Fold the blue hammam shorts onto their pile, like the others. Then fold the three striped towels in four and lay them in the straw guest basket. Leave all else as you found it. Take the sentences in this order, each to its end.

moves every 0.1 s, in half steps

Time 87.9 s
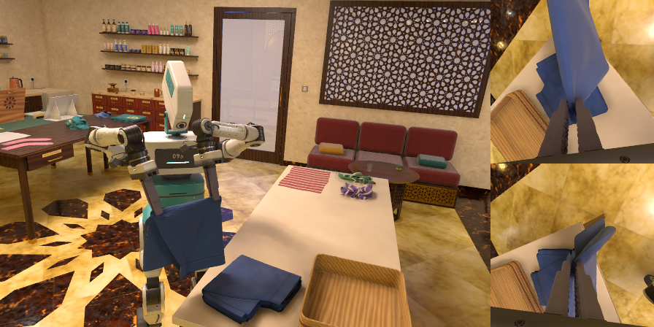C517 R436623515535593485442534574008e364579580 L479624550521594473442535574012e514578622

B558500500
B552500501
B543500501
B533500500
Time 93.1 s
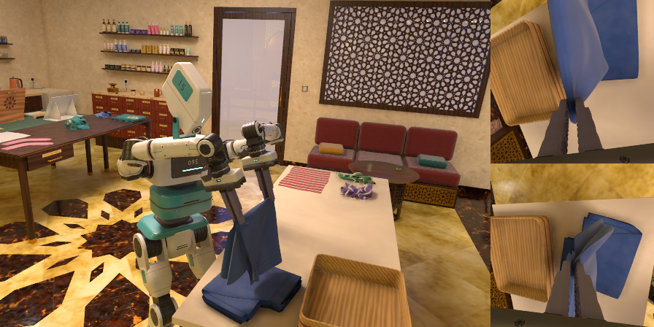C517 R503623506537593498418534546008e412579539 L530624555530594483418534546012e535578634

hold
hold
hold
R503498498499500498500 L503498498499500498500
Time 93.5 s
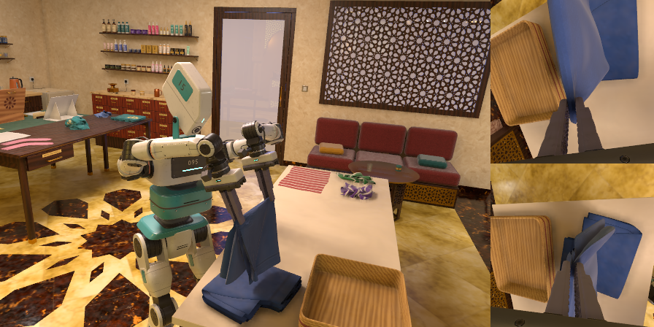C517 R503623506538593498418534546008e412579539 L530624555530594483418535546012e535578634

R510498493498500497500 L511498495498500497500
R518500487497500495500 L521500488497500495500
R526500482496500491500 L531500481496500491500
R534502476494502487500 L536500475494502487500
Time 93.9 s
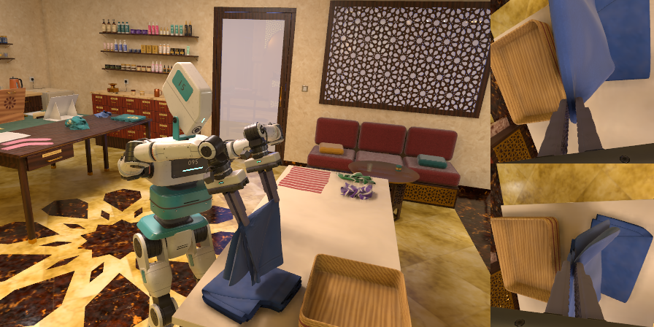C517 R507624503542591496420539545008e414580539 L535624551535592481420540545012e535579634

R539502472491502484500 L542502473491502484500
R542504473490500483500 L545504473491502484500
R539506472490500483500 L543506474491502484500
R533508474491502484500 L537508476490500483500
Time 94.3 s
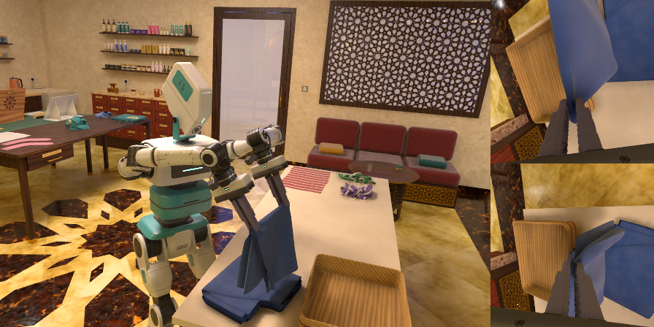C517 R516625497553584490426551543008e415584538 L544625545544586474426551543012e535580633

R531514478491502484500 L534512479490500483500
R529524482491502484500 L529524482491502484500e508506504
R527534483490500485500 L527536486492500486500
R520542486491500487500 L519542489491500487500
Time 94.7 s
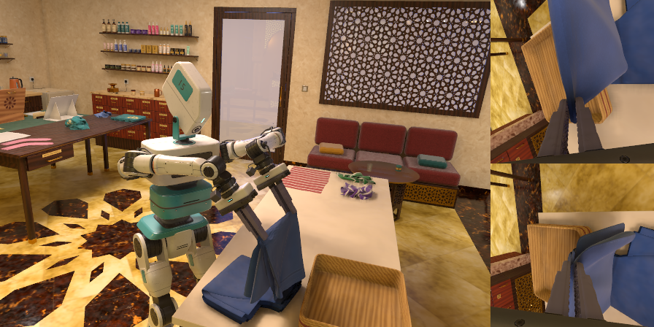C517 R522631493561577484432562539008e414587536 L550631541554578469432562539012e537582634

R510544493494500487500 L511544495492500489500
R496542501495500489504 L498542504496500491500
R483540507495500493500 L484540509498500494500
R475540513497500495500 L476540515497500495500
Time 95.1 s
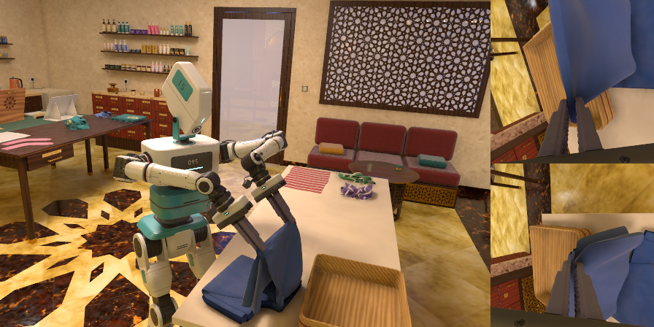C517 R521641494566572481436568537007e406591532 L549641542558574466437568537012e539586634

R472538515498500497500e457496491 L473538517497500495500
R470538516498500497500 L473538517499500496500e498502497
R472536515499500496500 L473538517499498496500
R473534514498500494500 L473534517497498495500
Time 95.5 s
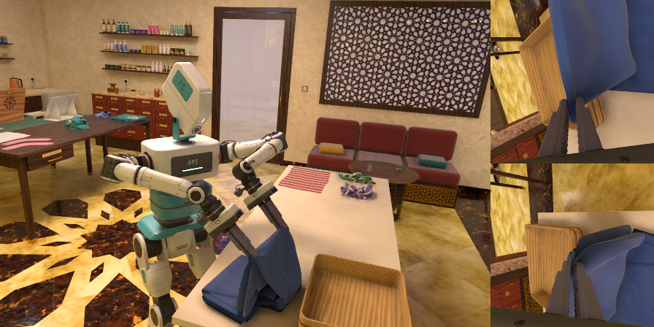C517 R515649497569570480439571536007e397591530 L543649545561570464439571535012e540588633

R473532514 L474532516498500497500
R475526513498500497500 L478526513499500496500
R481520511 L481520511
R485514506499502498500 L487514506499500498500
